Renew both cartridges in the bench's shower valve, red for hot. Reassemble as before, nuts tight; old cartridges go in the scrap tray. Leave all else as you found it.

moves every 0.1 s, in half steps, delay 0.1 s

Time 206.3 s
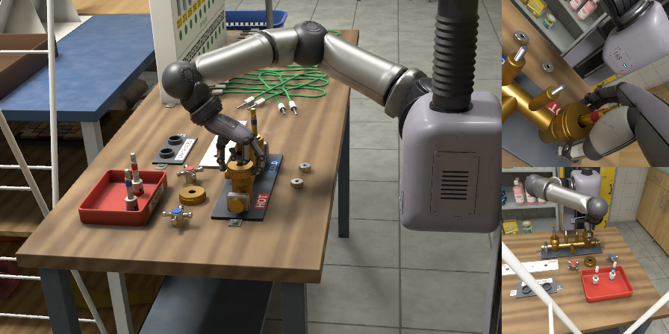C526 R483657560500600499598500478052t513507605i520571605m505571605r492534555e520611604

R503500500502496501500i500498500m500499500
Rt500508499i499495500m500496499r500500499
Rt501516498i499493500m500494499r500500497
Rt501517498i499492500m500493499
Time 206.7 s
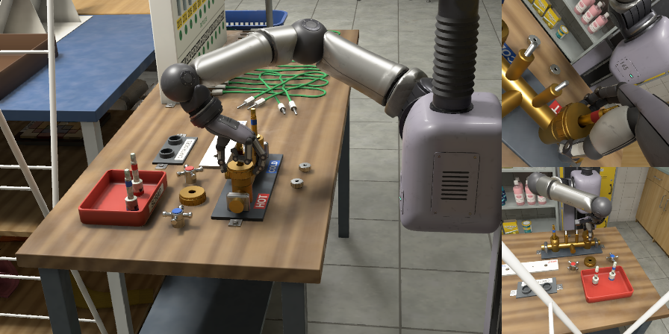C526 R484657560500600500599500485049t513508605i520570605m505569605r492534555e520609602

Rt501518497i499490499m501491498
Rr500500498
R502500501r500500498
Rm500491499r500500498
hold
Rr500500498
hold
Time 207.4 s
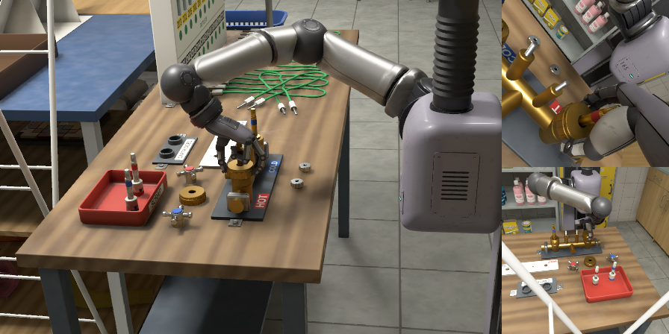C526 R484657560500600500599500485046t512510604i520569605m505568605r492534549e520609602

hold
R502500501500550500500i500491499r500501499
R502500501500600500500
R502500501500638500500
R502500501500650500500r499501499
